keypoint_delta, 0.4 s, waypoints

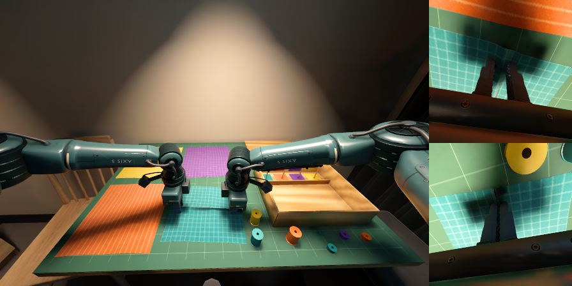R 65 444 302, -1 100 0, -2 0 -100, 2. L -124 444 313, 0 100 -4, 1 4 100, 18. Base. Head -1 31. Camera 1257, 0 51 86, 100 0 0

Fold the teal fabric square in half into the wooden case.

R500503500502500496502500505 L500503495500500490500500506 B500500500
